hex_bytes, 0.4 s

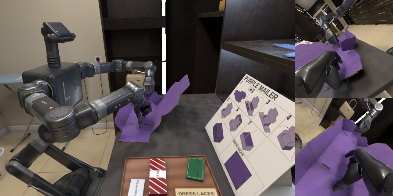R -43 470 834, 14 99 -3, 13 1 99, 71, tips 15 -12 123, 15 103 124, 6 43 75, -10 40 66, -21 39 60. L -25 461 1118, -3 97 -25, 12 25 96, 28, tips 16 -17 107, 16 -76 107, 6 -44 75, -10 -41 66, -21 -39 60. Base. Camera 484, -2 39 92, 100 4 0

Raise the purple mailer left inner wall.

8008048008008008006CA8008008008008008008008008008008008008008008007FD66576376D8057FFB51800800800800800800800800800800800800800800800800800800
